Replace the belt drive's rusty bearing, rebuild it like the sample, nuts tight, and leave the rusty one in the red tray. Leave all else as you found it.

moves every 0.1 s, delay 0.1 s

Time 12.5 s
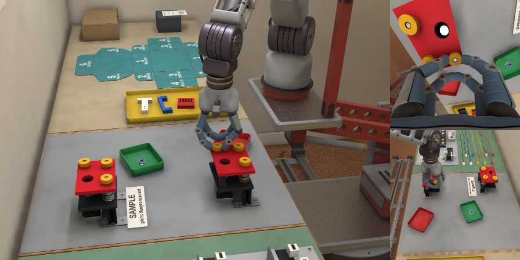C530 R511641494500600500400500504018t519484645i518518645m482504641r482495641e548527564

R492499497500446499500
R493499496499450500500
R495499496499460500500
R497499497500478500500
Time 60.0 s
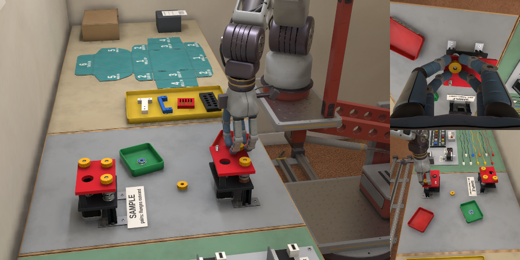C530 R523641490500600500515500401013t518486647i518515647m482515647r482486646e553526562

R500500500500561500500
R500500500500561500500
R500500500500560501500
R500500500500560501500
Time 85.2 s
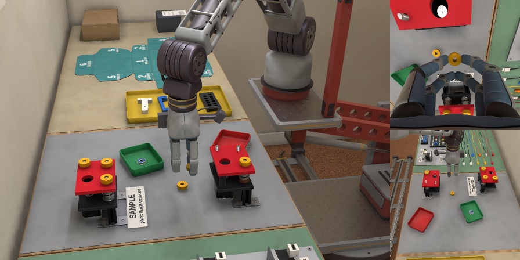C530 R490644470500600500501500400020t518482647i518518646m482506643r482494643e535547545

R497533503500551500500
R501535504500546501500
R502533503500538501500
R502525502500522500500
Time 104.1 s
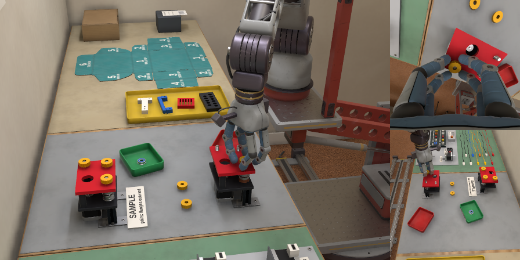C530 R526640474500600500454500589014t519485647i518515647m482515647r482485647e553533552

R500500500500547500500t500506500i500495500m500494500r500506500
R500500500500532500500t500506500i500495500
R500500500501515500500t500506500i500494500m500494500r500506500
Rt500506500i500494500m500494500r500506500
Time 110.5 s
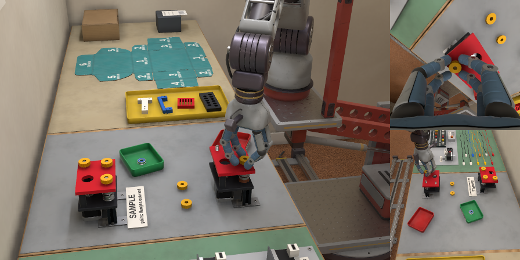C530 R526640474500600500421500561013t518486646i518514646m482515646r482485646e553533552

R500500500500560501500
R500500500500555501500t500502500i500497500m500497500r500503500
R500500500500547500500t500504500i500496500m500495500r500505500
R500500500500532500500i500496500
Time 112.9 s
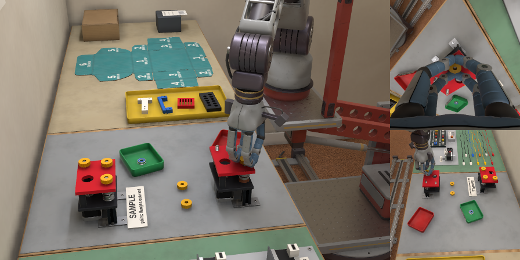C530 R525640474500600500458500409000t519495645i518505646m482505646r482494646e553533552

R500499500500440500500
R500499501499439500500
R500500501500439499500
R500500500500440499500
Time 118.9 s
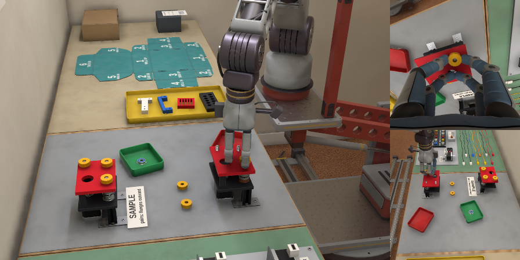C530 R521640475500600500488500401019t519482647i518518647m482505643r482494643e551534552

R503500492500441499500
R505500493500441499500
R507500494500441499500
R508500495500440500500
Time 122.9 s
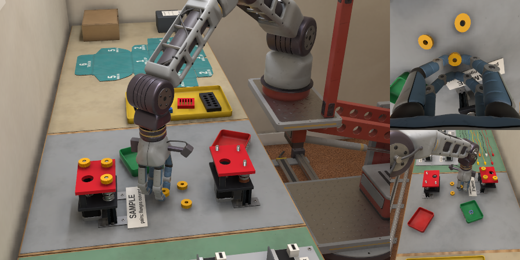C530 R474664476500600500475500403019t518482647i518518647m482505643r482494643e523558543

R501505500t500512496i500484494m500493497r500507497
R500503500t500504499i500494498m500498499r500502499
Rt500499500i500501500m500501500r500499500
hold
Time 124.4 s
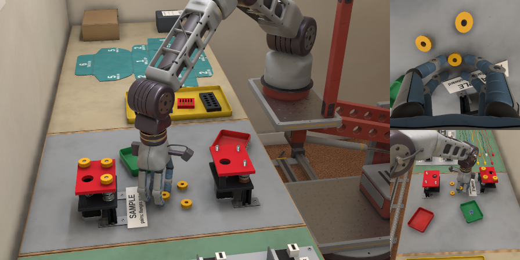C530 R474666476500600500476500403033t518477646i518526647m482519645r482479646e523559543

R500500499m500508502r500499500
R499497499i500500501
R499493500i500498500m500508502
R499486500i500496500m500507502
R500479500500503500500m500502501
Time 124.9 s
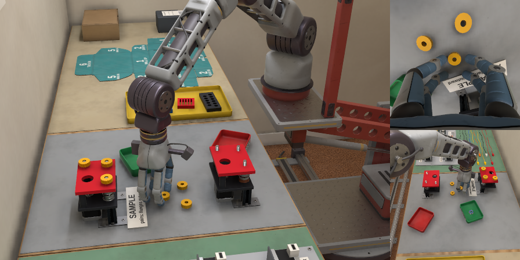C530 R474665476500600500476500403033t518478646i518527647m482524647r482478646e523558543

R502469500500516501500m500497500
R504461500501531501500m500495499
R507459500500542500500i500499500m500496499
R510463501500547500500
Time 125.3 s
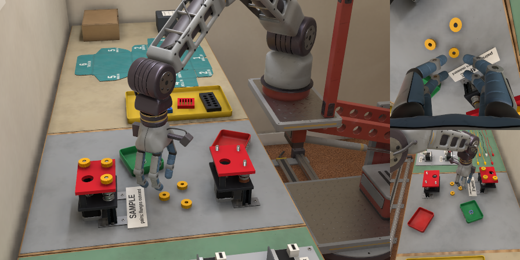C530 R475652476500600500454500411030t518478646i518523647m482525647r482478646e526552546

R515467502500549500500
R519473502501550500500
R523478502501550500500
R526483503500549501500
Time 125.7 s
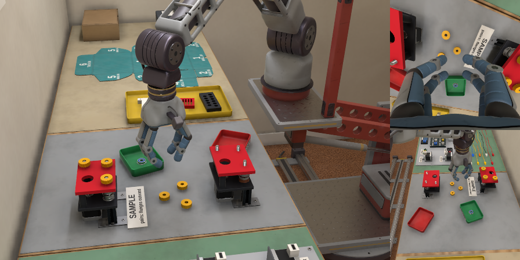C530 R481638477500600500407500463029t518478646i518523647m482523647r482478646e531544550

R529488504500549501500
R531493504500549500500
R531497504500549500500
R533498504500549500500
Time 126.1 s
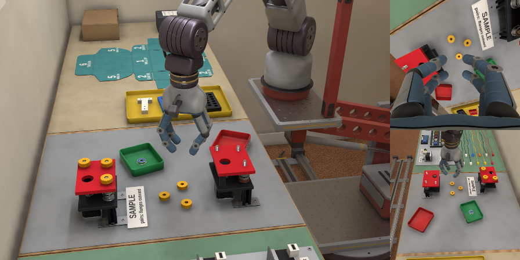C530 R493633478500600500406500533029t518478646i518523647m482523647r482478646e539537554

R535500504501550500500
R537501504501549500500
R536502504500542500500
R532503504500533500500
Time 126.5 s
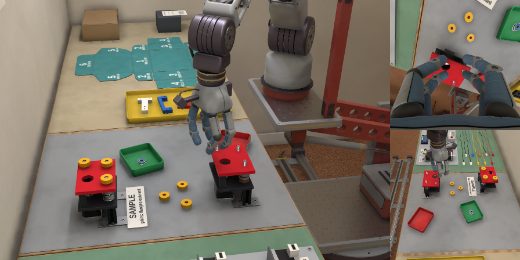C530 R508633480500600500451500587029t518478646i518523647m482523647r482478646e546532557

R522504503500521500500
R513504502500512500500
R506503501
R501501500
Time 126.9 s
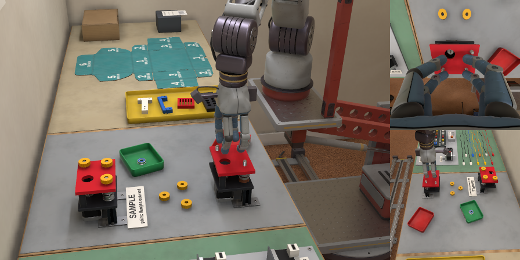C530 R518634481500600500484500599029t518478646i518523647m482523647r482478646e551529559

hold
hold
R500500500
Rt500492503i500507502m500507502r500492503
Rt500476505i500524504m500524504r500476505
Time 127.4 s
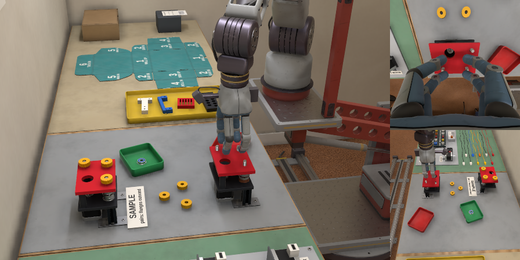C530 R518634481500600500485500599029t518478646i518523647m482523647r482478646e551529558

Rt500463503i500541502m500541502r500459503
Rt500460498i500543498m500543498r500457498
Rt500470495i500531495m500531495r500469495
Ri500516496
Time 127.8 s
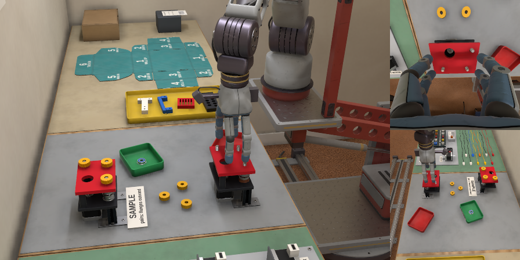C530 R518634481500600500484500599100t519442651i518558650m482559651r482441651e551529558

Rm500506498
hold
hold
R500505500t500503500i500497500m500497500r500503500
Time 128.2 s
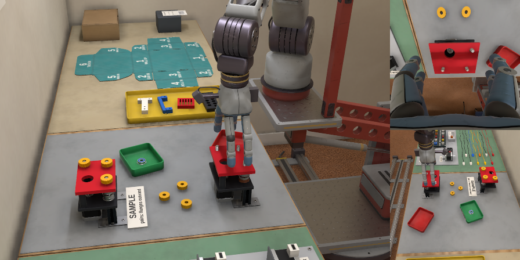C530 R518634481500600500484500599126t519426646i518574646m482574646r482426647e551529558

R500510500
R500517500
R500521500
R500520501
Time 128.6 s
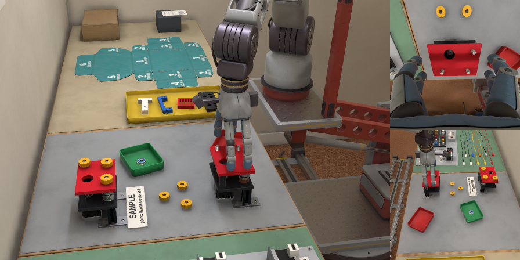C530 R518638481500600500484500599126t519429647i518571647m482571647r482429647e551530557

R500513500
R500506500
hold
hold
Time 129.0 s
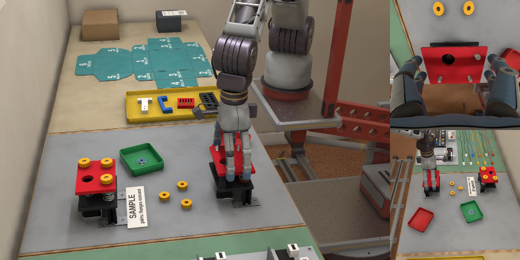C530 R518644481500600500484500599126t519429646i518571647m482571646r482429647e550532555

Rt500502500i500498500m500498500r500502500
Rt500505500i500494500m500494500r500505500
Rt500508500i500491500m500491500r500508500
Rt500510500i500490500m500490500r500510500
Rt500501501i500497501m500497501r500503501
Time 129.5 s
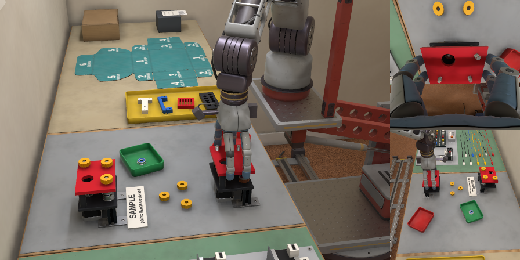C530 R518644481500600500484500599114t519435647i518565647m482564647r482435647e550532555

Rt500506502i500487503m500487503r500513503
Rt500514503i500475504m500475504r500524504
Rt500518503i500471503m500472503r500529503
Rr500529503
Ri500473502
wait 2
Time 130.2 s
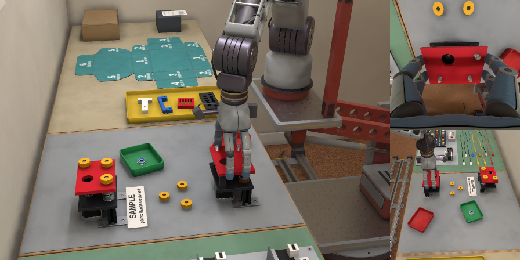C530 R518644481500600500484500599110t519436648i518562647m482562647r482436647e550532555

R500495500
R500489500
R500483499
R499481499
R494484499
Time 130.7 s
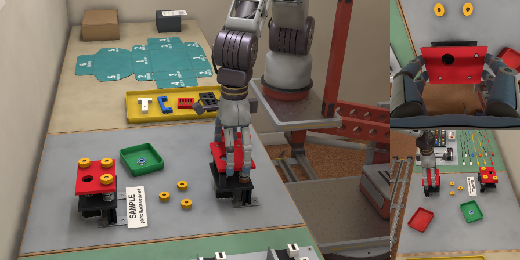C530 R518640481500600500484500599110t519436648i518562647m482562647r482436647e550531556

R486489498
R476493496
R469496495
R462499494
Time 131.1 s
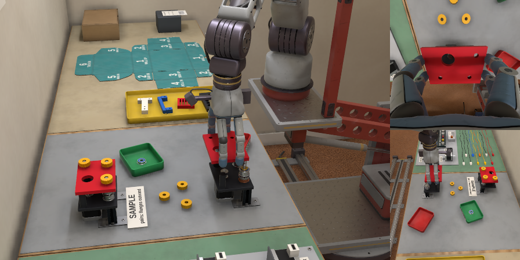C530 R513635480500600500484500599110t519436648i518562647m482562647r482436647e548531557

R459501493
R460509493
R465517495
R472527496
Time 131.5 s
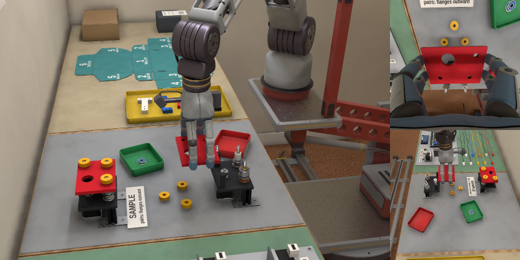C530 R496636478500600500484500599110t519436648i518562647m482562647r482436647e540538553

R478534497
R485539497
R491540498
R496535500
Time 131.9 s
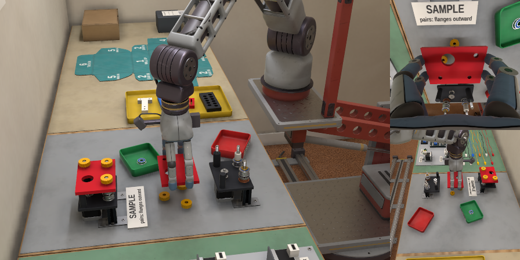C530 R486650476500600500484500599110t519436648i518562647m482562647r482436647e532546547

R499528501
R500520500
R500515499t500513502i500480503m500480503r500522503
R500508500t500504501i500493502m500493502r500507502
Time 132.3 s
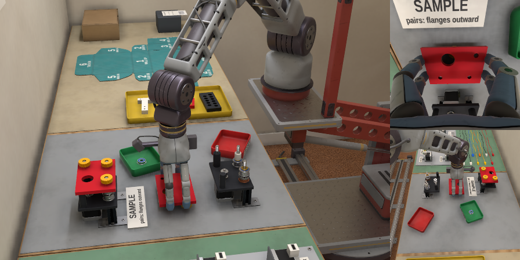C530 R485662476500600500484500599110t519436648i518562647m482562647r482436647e529552544

R500503500t500499500i500501500m500501500r500499500
hold
Rt500499500r500499500
Rt500499500i500501500m500501500
Rt500497500i500502500m500502500r500497500
Rt500495500i500505500m500505500r500495500
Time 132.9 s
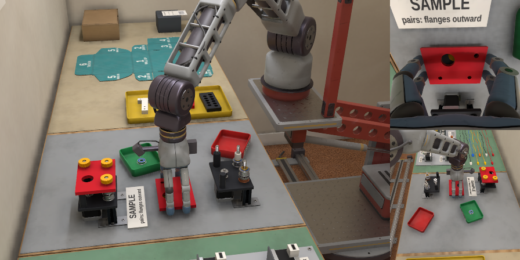C530 R485664476500600500484500599117t519433647i518566647m482565647r482433647e529553543

Ri500505500m500505500
Rr500498500
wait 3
Rt500501500
Rt500501499m500501499
hold
R500499500
R500497500
R500494500
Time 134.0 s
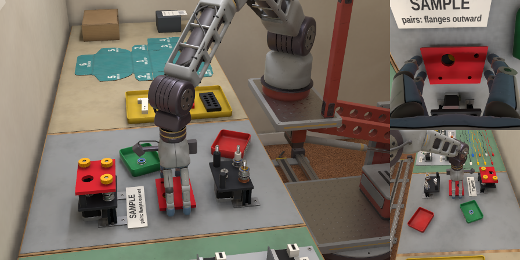C530 R485664476500600500484500599125t519429646i518571647m482571646r482429647e529553543

R500492500t500502500m500497500
R500489500t500506500i500496499m500494500r500504499
R500487500t500509500i500492499m500491500r500508499
R500485500t500510500i500490499m500490500r500510499
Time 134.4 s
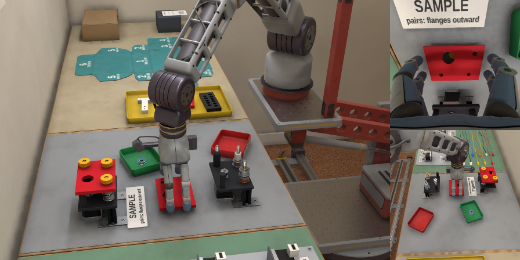C530 R485661476500600500484500599122t519432647i518570647m482568646r482430647e530551544

R501483500500499500500t500509500i500490500m500489500r500510500
R502481500500498500500t500506500i500490500m500489500r500511500
R503479500500498500500t500505500i500489500m500489500r500511500
R505478500500498500500t500505500i500488500m500489500r500512500
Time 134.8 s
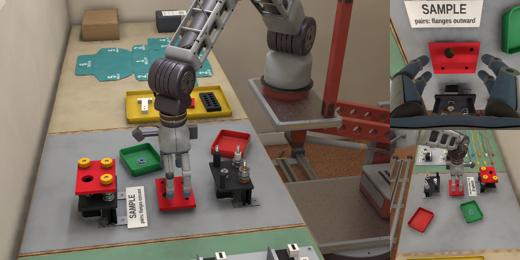C530 R485654476500600500483500599098t518443647i518557647m482556646r482442646e531548546

R507478500500497500500t500506500i500488498m500488496r500512498
R509480500500497500500t500507500i500488493m500488491r500512493
R511481501500497500500t500508500i500488489m500488487r500511489
R513483500501497500500t500508497i500489487m500490488r500511487
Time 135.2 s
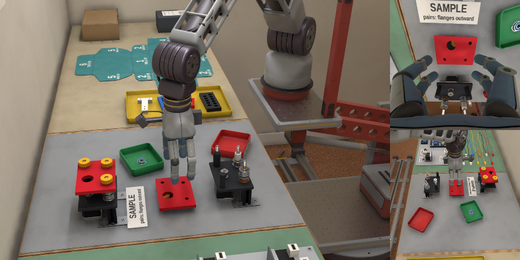C530 R488645476500600500479500598076t518450647i518542644m482540643r482458644e534544549

R515486500501496500500t500509493i500490490m500490492r500510490
R518488500500496499500t500509490i500490495m500490497r500510495
R519490501500496499500t500509487i500490498m500491499r500510498
R521492500500497500500t500509490i500494499r500506499
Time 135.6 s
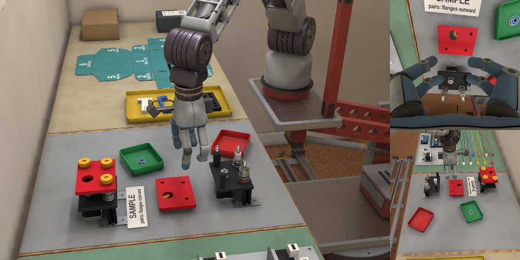C530 R495638476500600500474500597051t518462640i518529631m482528631r482471631e539539551

R523495500500496500500t500509494i500496499r500505499
R524496500500496500500t500508498i500498500r500502500
R524498500500496500500t500506500
R525498500500496500500t500505500
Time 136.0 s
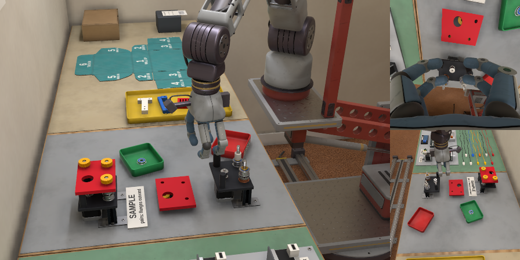C530 R504636476500600500469500595033t518473630i518522630m482522631r482478630e544536553

R524500500500496500500
R524501500500496500500t500502500
R523501500500497499500
R522501500500497499500
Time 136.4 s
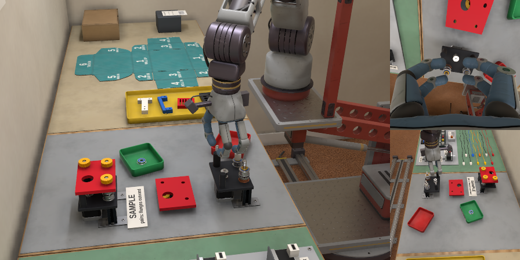C530 R515636476499600500463500593028t518478631i518522631m482522631r482478631e549533554

R520501500
R519501500500498500500
R516502500500498500500
R514502500
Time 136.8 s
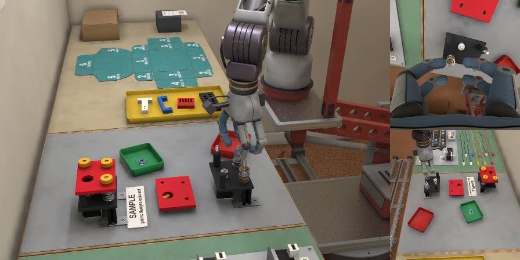C530 R523636476500600500460500592028t518478631i518521631m482522631r482478631e553531555

R511502500500499500500
R508503500
R506503500
R504503500
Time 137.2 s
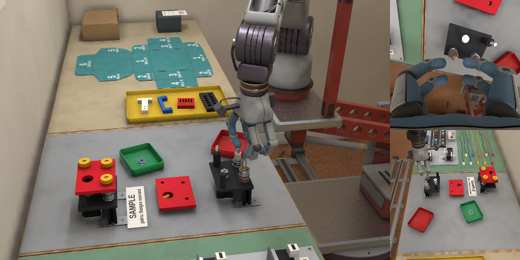C530 R528637476500600500458500591028t518478631i518521631m482522631r482478631e555531555

R502503500
R501504500
R501507500
R500513500
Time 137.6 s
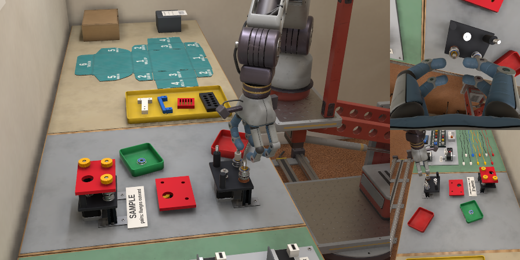C530 R530638476500600500458500591028t518478631i518521631m482522631r482478631e556531555

R500519500
R500520500
R500518500
R500513500
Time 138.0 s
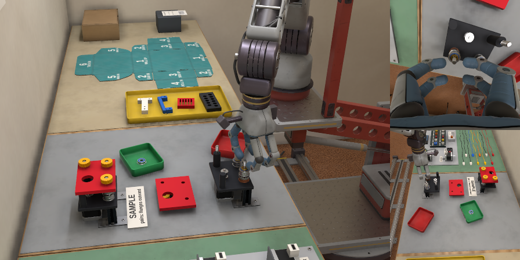C530 R530645476500600500458500591028t518478631i518521631m482522631r482478631e555533552

R500507500
R500503500
hold
hold
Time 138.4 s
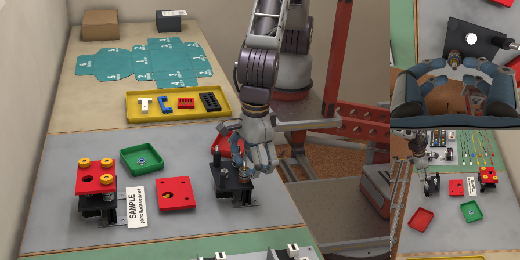C530 R530649476500600500458500591028t518478631i518521631m482522631r482478631e554534550

Rt500501500i500498500m500498500r500502500
Rt500505500i500495500m500495500r500505500
Ri500495500m500495500
Rt500504500i500495500m500495500r500505500
Rt500498500i500499500m500495500r500505500
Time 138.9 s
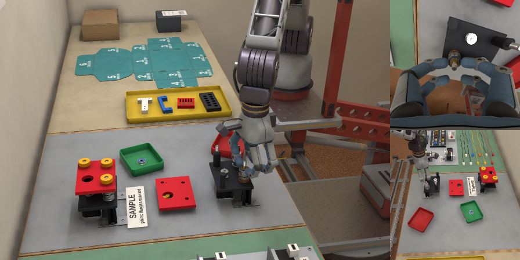C530 R530649476500600500458500591020t518482631i518518631m482518631r482482631e554534550

Rm500495500r500505500
Rm500495500r500505500
Rm500495500r500505500
Rm500495500r500505500
